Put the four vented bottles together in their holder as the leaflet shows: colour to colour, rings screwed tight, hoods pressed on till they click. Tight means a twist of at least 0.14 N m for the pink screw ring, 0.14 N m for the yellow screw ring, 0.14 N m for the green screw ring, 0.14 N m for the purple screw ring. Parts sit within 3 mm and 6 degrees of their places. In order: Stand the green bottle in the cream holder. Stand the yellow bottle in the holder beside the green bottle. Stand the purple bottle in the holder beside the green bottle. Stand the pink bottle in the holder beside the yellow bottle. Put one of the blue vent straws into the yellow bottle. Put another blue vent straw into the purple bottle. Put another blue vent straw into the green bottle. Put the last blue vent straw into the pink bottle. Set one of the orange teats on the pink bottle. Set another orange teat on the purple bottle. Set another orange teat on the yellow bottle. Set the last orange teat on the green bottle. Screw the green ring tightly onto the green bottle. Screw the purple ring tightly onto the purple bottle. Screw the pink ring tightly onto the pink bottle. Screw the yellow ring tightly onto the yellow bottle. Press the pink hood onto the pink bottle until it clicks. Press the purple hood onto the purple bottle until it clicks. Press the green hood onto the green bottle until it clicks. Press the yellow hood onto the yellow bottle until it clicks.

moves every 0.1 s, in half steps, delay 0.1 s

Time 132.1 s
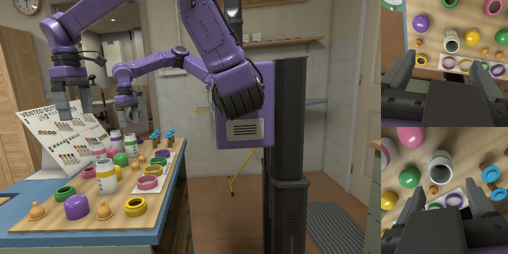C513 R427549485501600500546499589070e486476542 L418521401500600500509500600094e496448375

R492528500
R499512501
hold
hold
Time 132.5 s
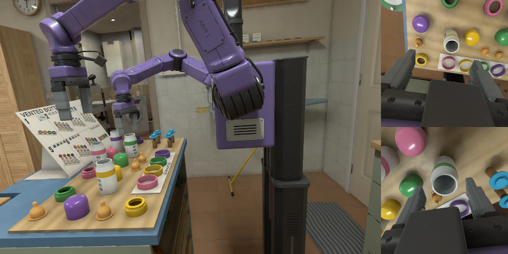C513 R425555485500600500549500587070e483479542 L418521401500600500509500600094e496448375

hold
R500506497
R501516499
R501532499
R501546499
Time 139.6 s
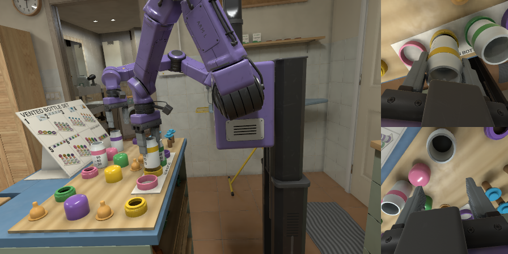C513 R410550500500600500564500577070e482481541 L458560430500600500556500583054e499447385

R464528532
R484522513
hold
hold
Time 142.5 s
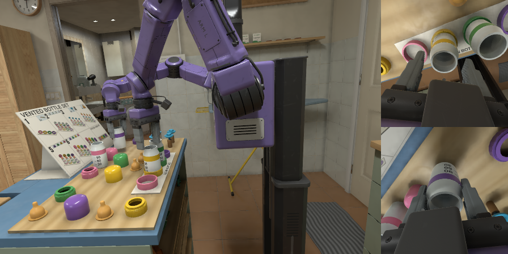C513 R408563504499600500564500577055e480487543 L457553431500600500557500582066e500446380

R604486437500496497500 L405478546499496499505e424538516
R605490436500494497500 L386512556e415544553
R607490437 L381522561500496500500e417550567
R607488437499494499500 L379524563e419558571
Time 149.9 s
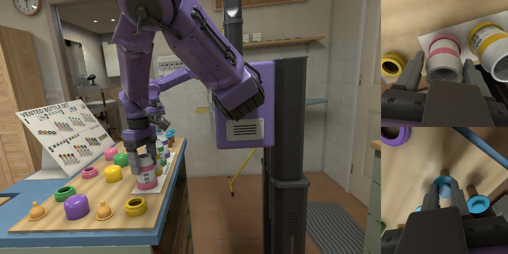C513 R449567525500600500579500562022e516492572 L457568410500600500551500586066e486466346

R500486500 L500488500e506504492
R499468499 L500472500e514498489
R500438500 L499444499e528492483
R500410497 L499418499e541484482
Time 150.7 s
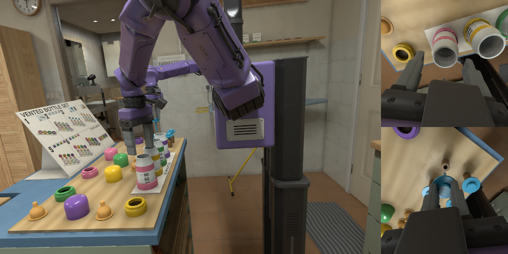C513 R450546521499600500579500562022e517483569 L455547409499600501551500586066e496464339

R511456380499494499500 L435452468499494499500e483528483
R512472370 L417484461499490499491e475524494
R514480369499496499500 L400504455500490500500e467520504
R515486367497496500500 L391512452500488500491e465518510
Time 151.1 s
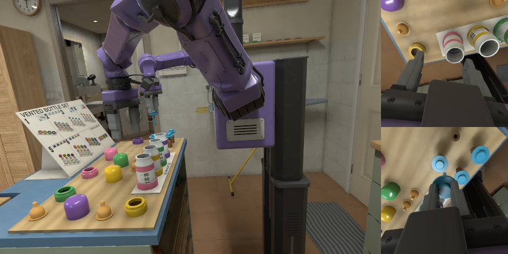C513 R451538504500600501577499563022e510476563 L446539405500600500548500588059e494468337

R515486367497494500500 L387514448500488500500e460518514
R515486367 L386518447499486501500e456520518
R515486367497496500500 L386518447499486501500
R515486367497496500500 L387518448500488503500
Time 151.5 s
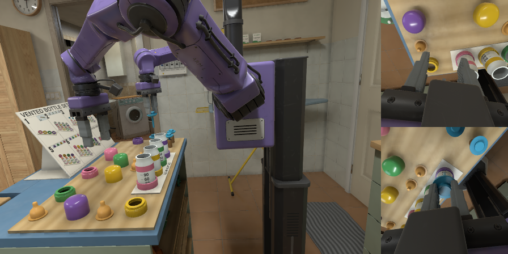C513 R454536481500600501575499566022e499470550 L427541396501600500541499591050e487471340

R515486367497494500500 L393520451500488503500
R514486369 L407524457500490503500
R514486366497496500500 L434528470499492501500
R514492369499496501500 L461528483
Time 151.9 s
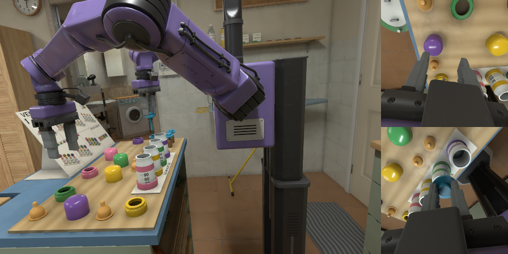C513 R456533458500600501574499568022e490465533 L408544388501600500534499594050e479475345

R514504374499496501500 L483520494
R512518390499496501500 L494510497
R508530422 Le499508493
R505532456
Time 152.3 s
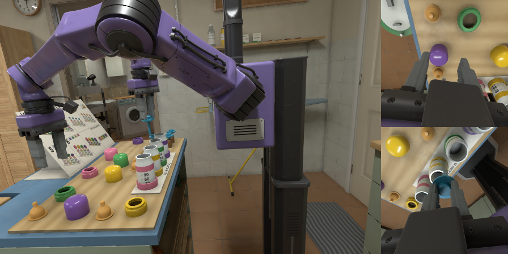C513 R458533436500600501572499569022e483465514 L403548386500600500532500595050e476477347

R499524484
hold
R499504501
hold
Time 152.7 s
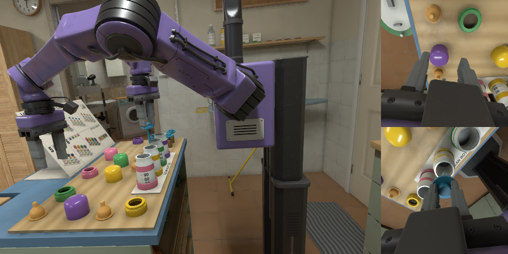C513 R459537430500600500572500570022e481467509 L403548386500600500532500595050e476478346

hold
R500510500e501498499
R500522500
R501542501
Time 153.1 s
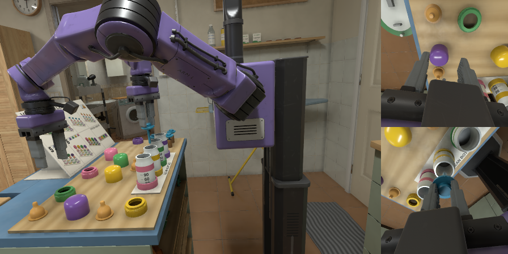C513 R459538430500600500572500570022e481467509 L403548386500600500532500595050e476478346

R503558500
R500568500
R500568500
R500556500
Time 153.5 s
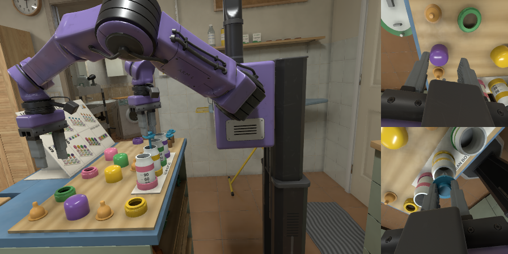C513 R459547430500600501572500570022e479470508 L403548386500600500532500595050e476478346

R501542501497500500515
R500522500497498500514
hold
R500502500500500500500
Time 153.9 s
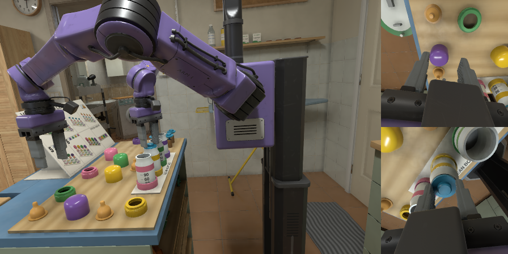C513 R459555430500600500572500570037e476474508 L403548386500600500532500595050e476478346

R500498500
R501486501
R501472507
R503460528500498500500
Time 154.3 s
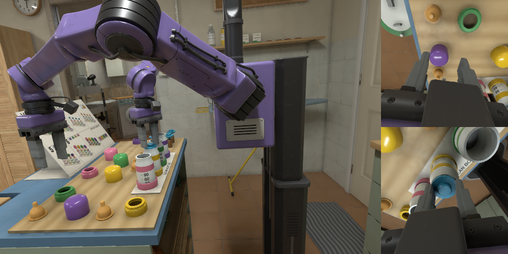C513 R459555430500600500572500570036e476474508 L403548386500600500532500595050e476478346

R507458558
R509468592500496500500e532474587
R510482616500494500500
R513498630
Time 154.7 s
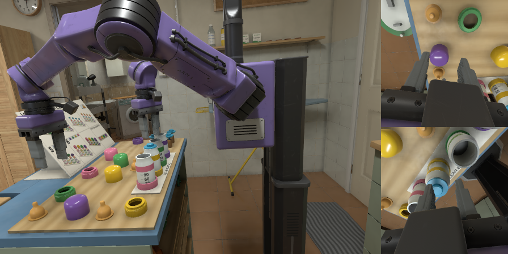C513 R460548438500600499571500571036e480470517 L403548385500600500532500595050e476478346

R513506633501494499505
R513510633503494500500
R512512634503492500500
R513512633503494500497
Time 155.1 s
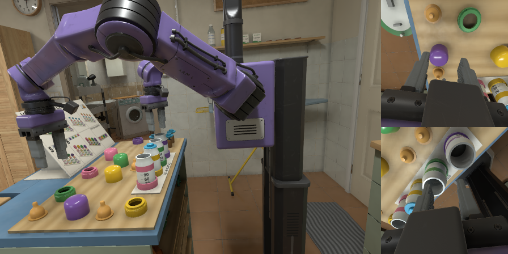C513 R462548461500600499568501573041e488470537 L403548386500600500532500595050e475478346

R512512634501494499500
R512514634501494499500
R512516632501494499500
R513528622503494500500
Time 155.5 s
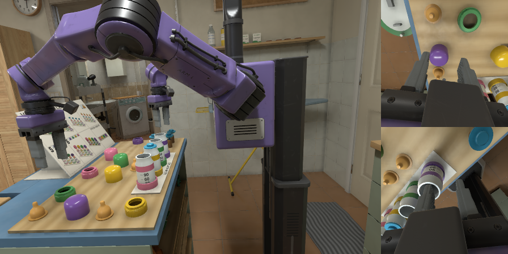C513 R464550484500600499565501576038e502475557 L403548386500600500532500595050e475478346

R513540605
R509546572503496500500
R504540541
R501526516
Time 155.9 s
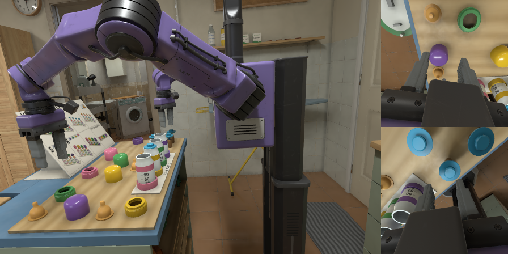C513 R467556503500600499563501578038e516485570 L403548386500600500532500595050e475478346

hold
hold
hold
hold
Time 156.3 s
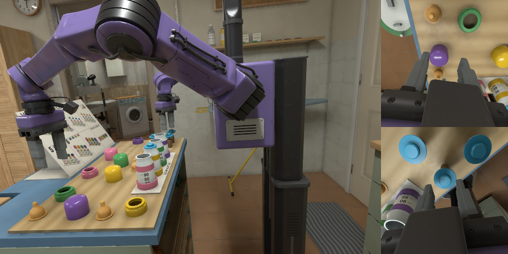C513 R467560505500600499562500578038e516486570 L403548386500600500532500595050e476478346

R500506503
R500514503
R500528503
R500536500
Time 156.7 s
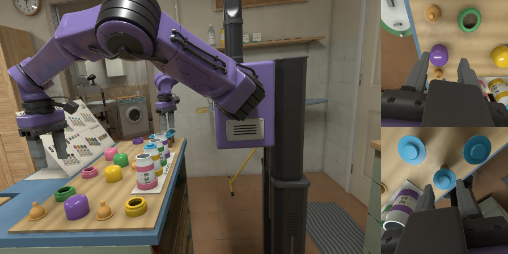C513 R467560505500600500562500578038e516487571 L403548386500600500532500595050e476478346

R500536500
R500526500
R500514500
hold
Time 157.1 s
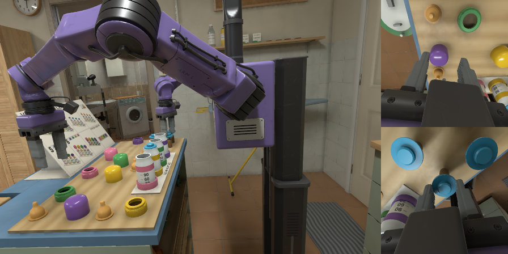C513 R467566505500600500563500578038e514488570 L403548386500600500532500595050e476478346

hold
R500500500500500500462
hold
hold
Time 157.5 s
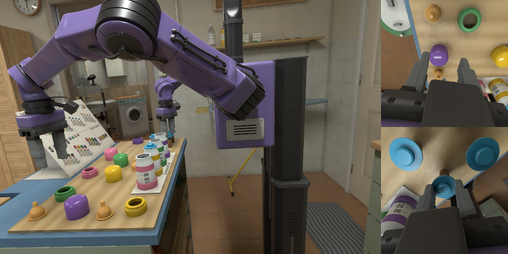C513 R467567505500600500562500578022e514488570 L403548386500600500532500595050e476478346

hold
R500498500
R500488500
R500472500
R500442500
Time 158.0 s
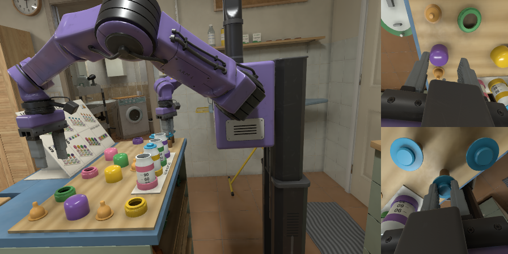C513 R467566505500600500563500578022e514488570 L403548386500600500532500595050e476478346

R500418497
R499404484501500499500
R496408465501498499500
R491418436501496499500
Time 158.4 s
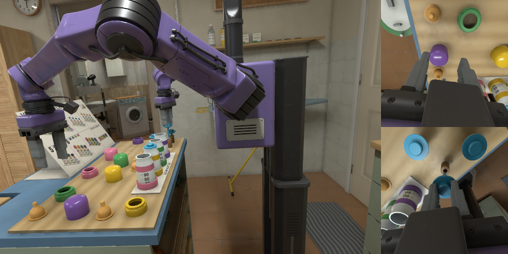C513 R466552504500600500562500578022e517485570 L403548386500600500532500595050e476478346

R487430409500494500500
R484442390500494500500
R485452383499494499500
R485464388499494499500
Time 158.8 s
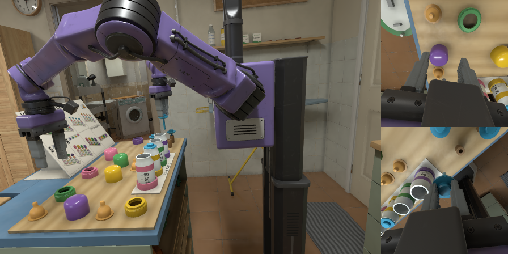C513 R464540489500600501560499580022e509473560 L403548386500600500532500595050e476478346

R487476401497494500500
R491494428
R495508455
R497512480497498500500
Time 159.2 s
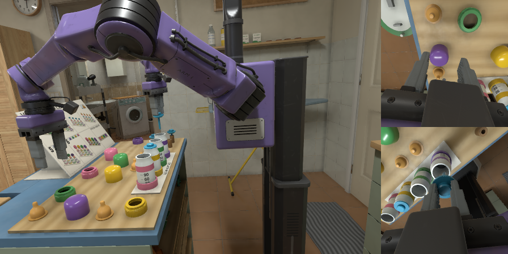C513 R462536472500600501558499582022e498467546 L403548386500600500532500595050e476478346

hold
hold
hold
hold
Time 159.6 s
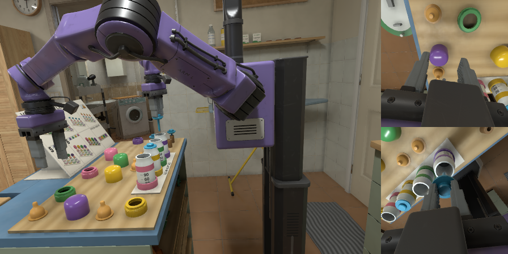C513 R461537471500600500557500582022e497467545 L403548386500600500532500595050e476478346

R500512500
R501524501
R501544501e490506496
R501556501
R500568500
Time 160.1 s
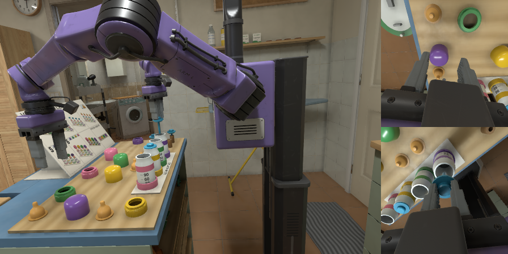C513 R461541471500600500557500582022e496468545 L403548386500600500532500595050e476478346

R500568500
R500558500
R500542500500500500515
R501522499500500500514
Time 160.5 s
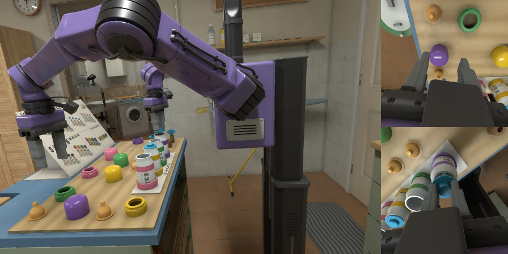C513 R461553471501600500557500582022e492471544 L403548386500600500532500595050e476478346

hold
hold
R500498500
R500486503
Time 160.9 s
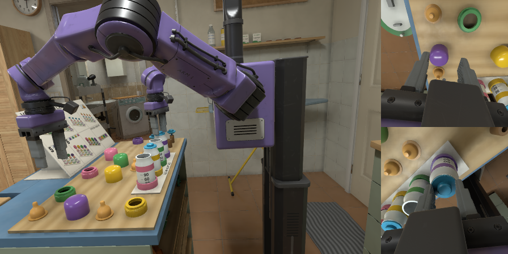C513 R462555471501600500557499582036e491472544 L403548386500600500532500595050e476478346

R501474507500502503500
R503466528500506503500
R507468555500510500500
R509482589500516500500
